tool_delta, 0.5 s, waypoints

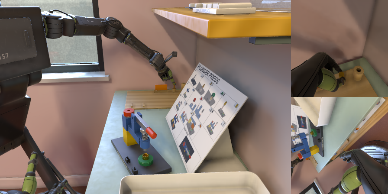R -269 402 497, 6 -17 98, 44 89 13, 96, tips 15 -12 123, 21 106 124, 4 106 125, -13 107 122, -28 104 102. L 159 435 1323, 50 86 2, 4 0 -100, 3, tips 15 -34 124, 16 -61 125, 7 -44 66, -9 -40 58, -21 -39 53. Base. Camera 504, -1 37 93, 100 3 0

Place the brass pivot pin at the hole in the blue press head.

R500500500500500500500 L511515455493493511497t501485495i502515495m500499496r499499499l500498498 B500500500
